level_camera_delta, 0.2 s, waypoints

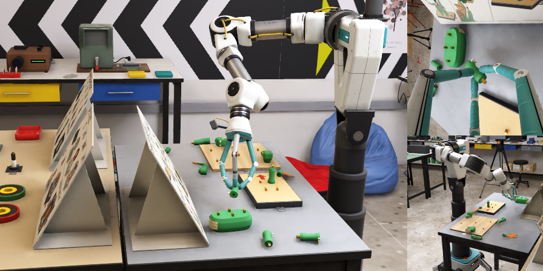R 110 635 1602, -6 80 -60, 19 60 78, 12, tips 0 -8 196, 14 7 198, -12 6 198. Base. Camera 709, 1 29 96, 100 -3 0

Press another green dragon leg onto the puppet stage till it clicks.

R560470550554536444518t500513495i457484478m543487478 B500500500
